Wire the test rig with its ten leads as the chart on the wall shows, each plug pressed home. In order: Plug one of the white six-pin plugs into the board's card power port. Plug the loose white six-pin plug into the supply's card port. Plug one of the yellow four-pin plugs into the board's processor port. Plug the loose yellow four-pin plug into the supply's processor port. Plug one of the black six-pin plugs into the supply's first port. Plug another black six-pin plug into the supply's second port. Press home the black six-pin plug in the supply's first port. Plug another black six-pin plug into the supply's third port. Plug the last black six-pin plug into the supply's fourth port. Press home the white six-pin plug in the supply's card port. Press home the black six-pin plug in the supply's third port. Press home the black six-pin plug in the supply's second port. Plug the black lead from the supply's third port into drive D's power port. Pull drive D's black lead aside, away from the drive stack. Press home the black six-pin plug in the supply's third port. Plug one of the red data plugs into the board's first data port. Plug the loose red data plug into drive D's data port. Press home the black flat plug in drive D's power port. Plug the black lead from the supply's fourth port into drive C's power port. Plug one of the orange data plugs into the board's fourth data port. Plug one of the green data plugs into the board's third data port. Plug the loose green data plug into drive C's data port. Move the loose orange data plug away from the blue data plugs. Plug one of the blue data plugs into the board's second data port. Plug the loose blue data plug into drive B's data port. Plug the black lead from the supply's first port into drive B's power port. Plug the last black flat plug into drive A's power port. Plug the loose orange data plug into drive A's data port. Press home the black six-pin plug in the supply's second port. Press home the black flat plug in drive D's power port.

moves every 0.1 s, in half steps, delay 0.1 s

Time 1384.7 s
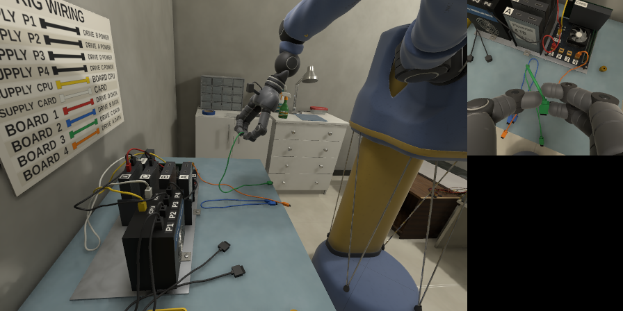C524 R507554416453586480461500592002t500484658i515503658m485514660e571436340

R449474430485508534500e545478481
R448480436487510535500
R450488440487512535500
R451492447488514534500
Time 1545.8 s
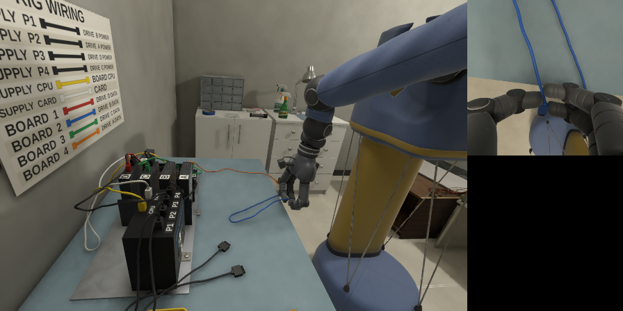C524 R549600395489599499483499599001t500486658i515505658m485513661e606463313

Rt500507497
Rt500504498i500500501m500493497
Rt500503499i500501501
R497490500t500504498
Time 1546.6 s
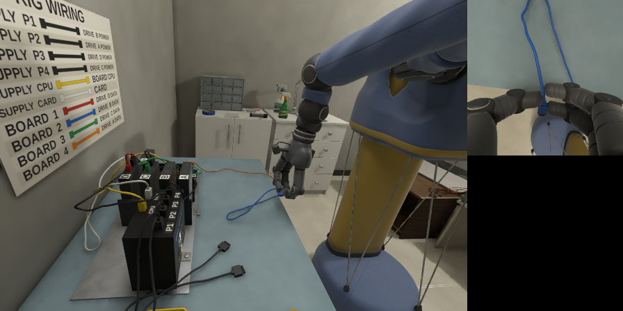C524 R542587392484599498483500599002t500485658i515507659m485513661e606453315

R456414473497500523500t500506497i500498499m500492496
R448420472497500525500i500497498m500491496
R442426470497500528500t500507496
R438430465498500530500t500508496i500496498m500490495
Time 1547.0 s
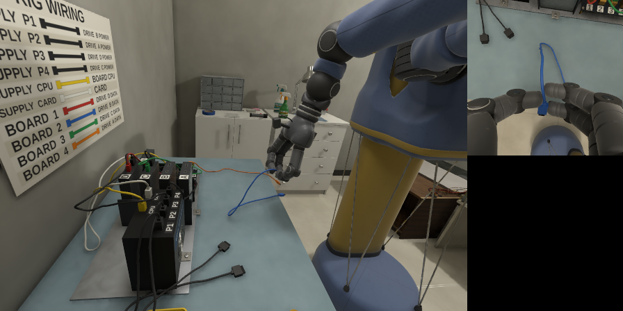C524 R531569386468595496483499599001t500486658i515506659m485513661e619443314

R434436464498500533500t500509495i500496498m500489495
R431442464497500534500e553534482
R427448468495498535500e543546481
R423452472497498537500e540564478
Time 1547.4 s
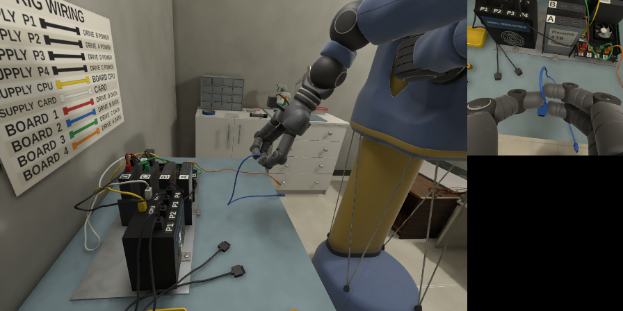C524 R516556378447585494483497599000t500487658i515505658m485512661e632445311

R420462478495500538500e530586476
R417468483495500538500e522606476
R417480492497498540500e512632478
R415488499497498540500e509654483
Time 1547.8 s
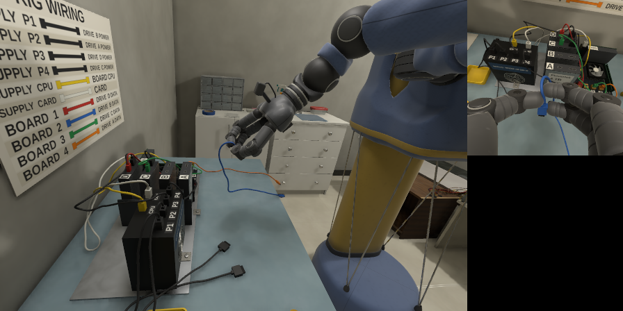C524 R497548373427568492484495599000t500487658i515505658m485512661e637459307

R415494505495500541500e509668489
R416498509497500540500
R422506512497498537500
R429518516497498531500
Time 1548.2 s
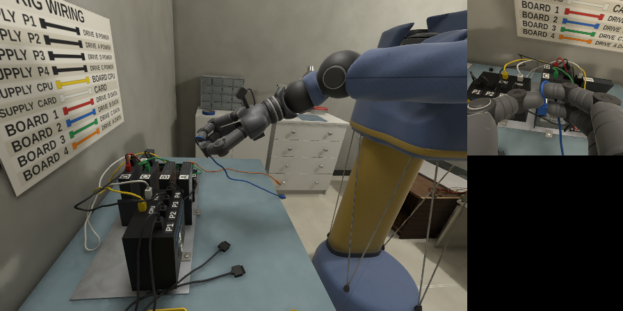C524 R478547373412546490485493599000t500487658i515505658m485512661e637489304

R446532522497500523500
R464540526500500514500e483602522
R478544527500500508500
R487542527
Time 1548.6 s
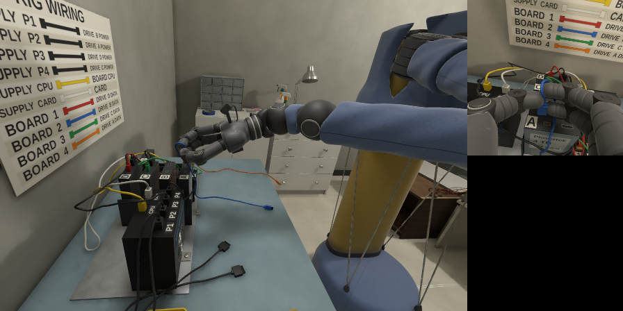C524 R467554377407535488485492598000t500487658i515505658m485512661e633516308

R493526518t500507497
R497508508t500504499i500499500m500492497
Rt500503499i500501500m500493497
hold
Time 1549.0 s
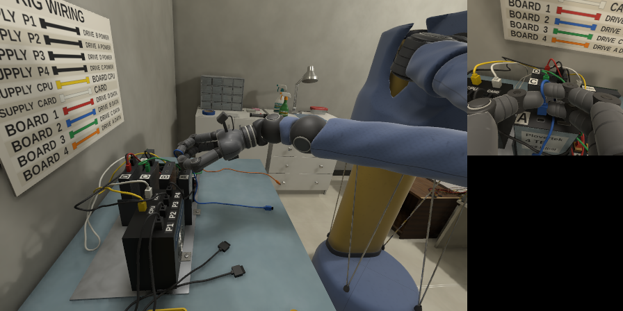C524 R465559379407534488485492599000t500487658i515505659m485512662e631525311

Rt500504498i500499500
hold
R504500504497502500500
R507504504494504503500
R507504504493504504500
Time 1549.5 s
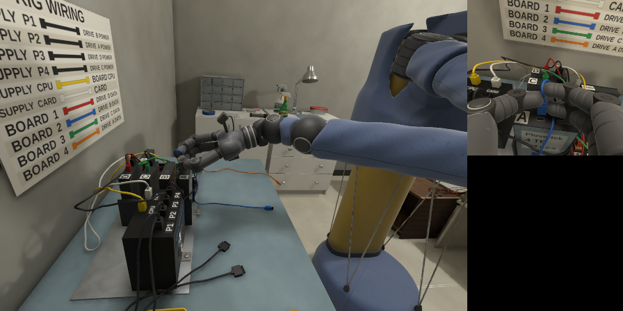C524 R465560380406533489486493599000t500486658i515506659m485512662e632525311

hold
hold
R503500503
R504502501
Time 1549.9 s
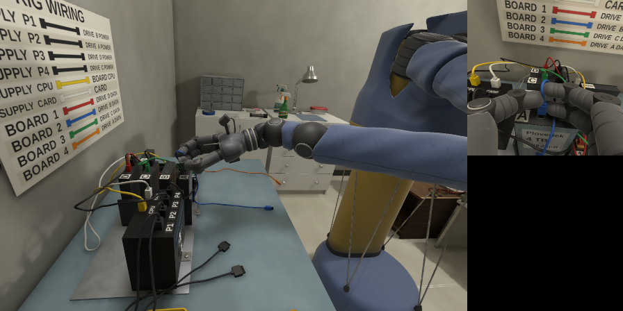C524 R466561380406532489487496599000t500486658i515506659m485512662e633526311

R503502500i500499499m500492497
R503502500
R501502501
R500504503t500506497i500498499m500491496
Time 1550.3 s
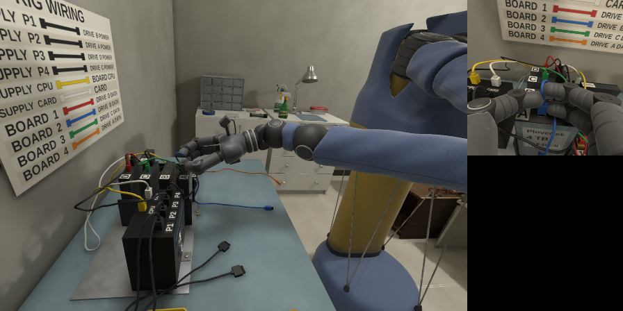C524 R466561380406532489487495599000t500486658i515506659m485512662e633527311

R500504503t500507496i500497498m500490495
R501506501t500508496i500496498
Rt500509495i500496497m500489494
Ri500495497m500488494
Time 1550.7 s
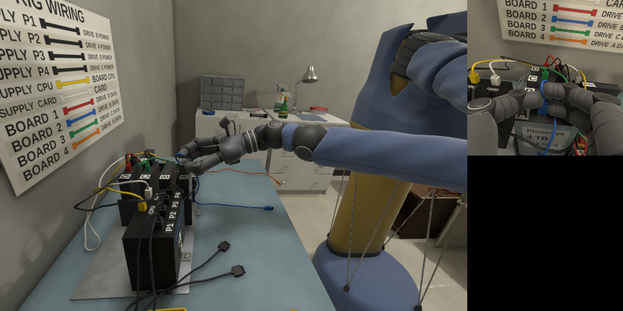C524 R466562380406532489487495599000t500487658i515505659m485512662e633527311

Rt500510494
Rt500509495
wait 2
R501504501
R503506503
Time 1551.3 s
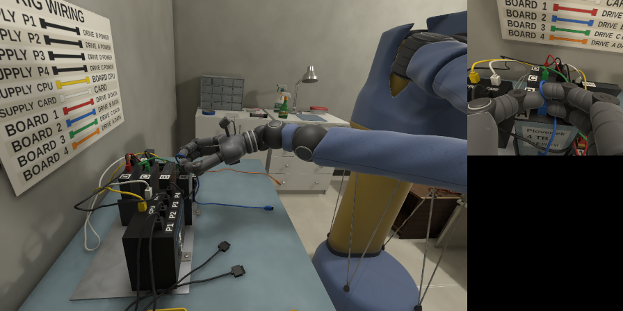C524 R466562380406532489487495599000t500487657i515504658m485512662e633527311

hold
R501506501
hold
R500506503
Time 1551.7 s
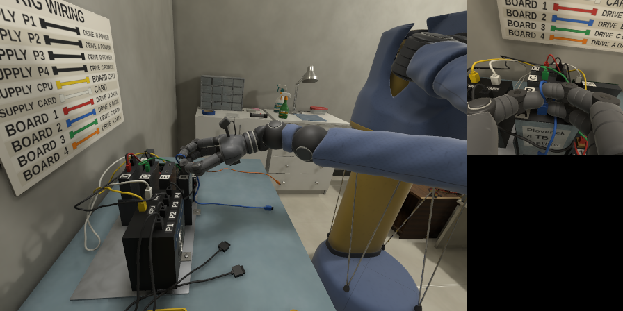C524 R466562380406532489487495599000t500487657i515504658m485512662e633528312

hold
R501506501
hold
hold
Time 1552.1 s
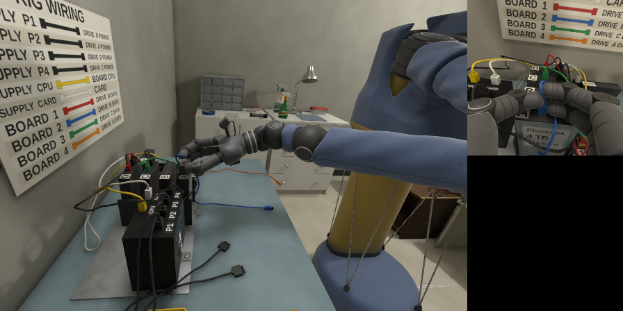C524 R466562380406532489487495599000t500487657i515504658m485512662e633528312

Rt500505497i500501499m500493495
Rt500496500i500510501m500502497
Rt500491501i500516502m500508498
Rt500490501i500515502m500508499
Rt500492502m500508500
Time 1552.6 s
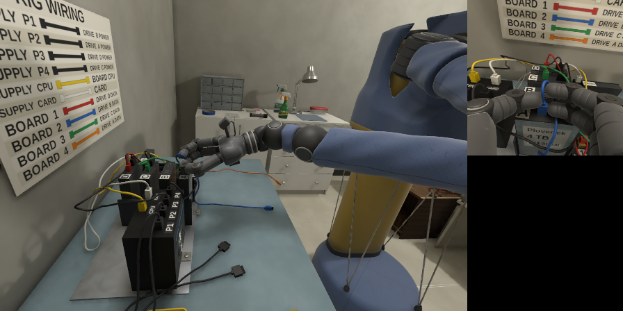C524 R466563379406532489487496599008t500483657i515512659m485515659e633528312

Rt500497501m500507501
Ri500501500
Rt500501500m500505502
R501494504m500503502
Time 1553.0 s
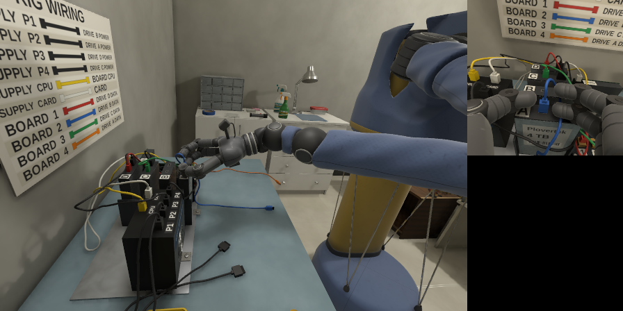C524 R466563380406532489487495599023t500476659i515521660m485522659e633528312

hold
R501494504m500500501
R504494504
R514494506m500499500
